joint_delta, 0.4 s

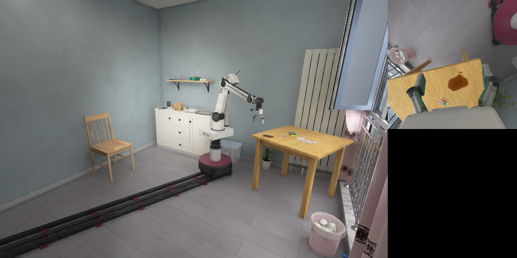R joints -10 12 113 -7 85 -72, 621 76 931, 10 -10 -99, -98 13 -11, 126. Torso joints 127. Base. Camera 2000 -1752 1507, -79 54 -29, 57 82 0

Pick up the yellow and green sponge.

R448561524600434645500
